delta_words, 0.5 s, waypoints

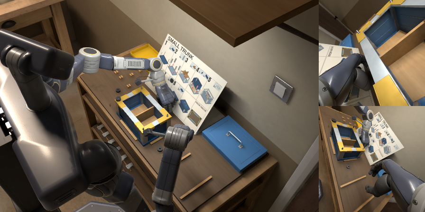R 66 1004 665, 0 100 0, 25 0 97, 34, tips 15 22 124, 23 71 126, 7 72 125, -10 40 66, -21 39 59. L 19 1191 996, 0 100 0, -53 0 85, 33, tips 16 -23 124, 24 -71 125, 6 -71 125, -10 -40 66, -22 -39 59. Base. Camera 1222, 0 76 65, 100 0 0

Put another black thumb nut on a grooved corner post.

R left 1 ccw 1 open 1t500500501r500500499l499500499 L right 0 tipaway 0 close 8t499497500i500503500m500504500r500500500l500500500 B500500500
